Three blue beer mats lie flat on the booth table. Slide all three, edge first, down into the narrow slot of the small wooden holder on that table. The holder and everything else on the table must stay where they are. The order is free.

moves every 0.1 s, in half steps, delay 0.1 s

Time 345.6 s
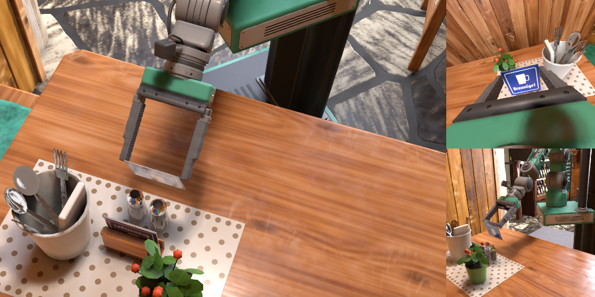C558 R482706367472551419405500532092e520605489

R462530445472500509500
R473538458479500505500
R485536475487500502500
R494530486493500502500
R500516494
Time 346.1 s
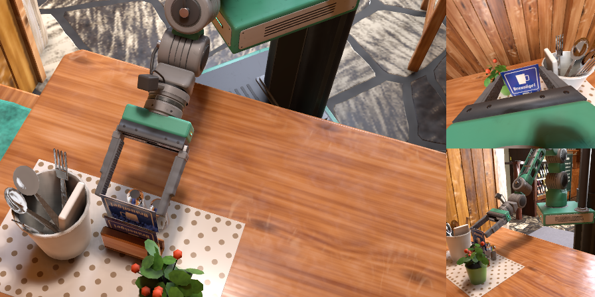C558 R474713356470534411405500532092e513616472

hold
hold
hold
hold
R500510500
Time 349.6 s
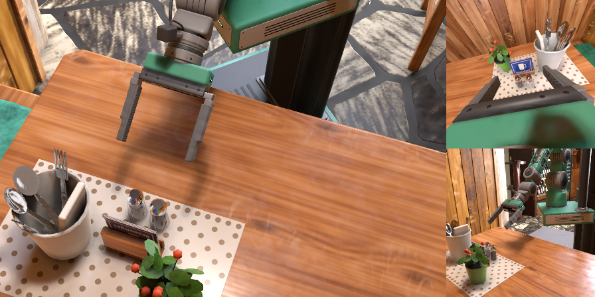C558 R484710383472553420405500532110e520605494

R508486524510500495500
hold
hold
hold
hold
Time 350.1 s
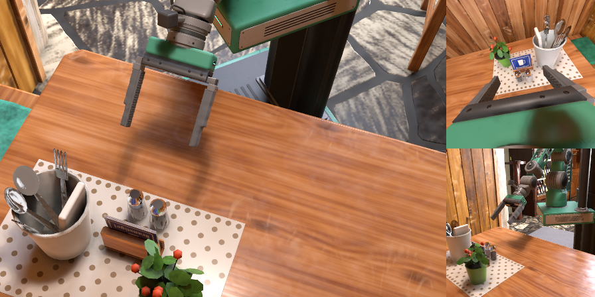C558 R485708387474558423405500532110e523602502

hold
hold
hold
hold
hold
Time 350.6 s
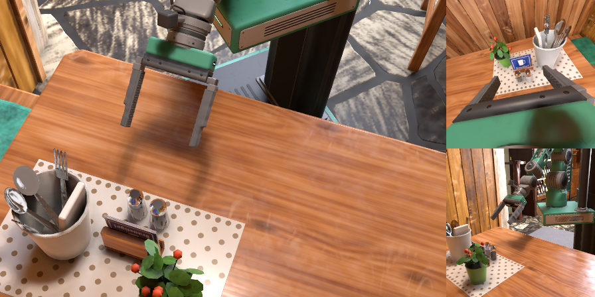C558 R485708387474558423405500532110e523602502

hold
hold
hold
hold
hold
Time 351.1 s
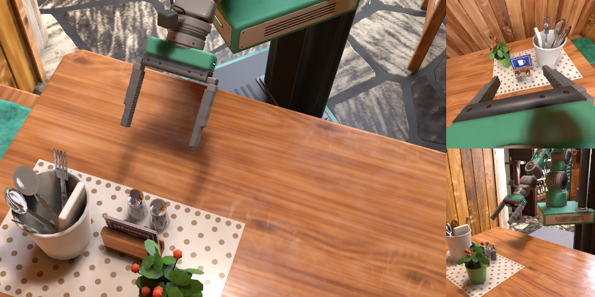C558 R485708387474558423405500532110e523602502

hold
hold
hold
hold
hold
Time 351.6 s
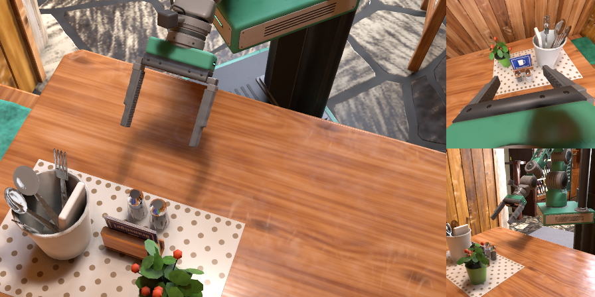C558 R485708387474558423405500532110e523602502

done
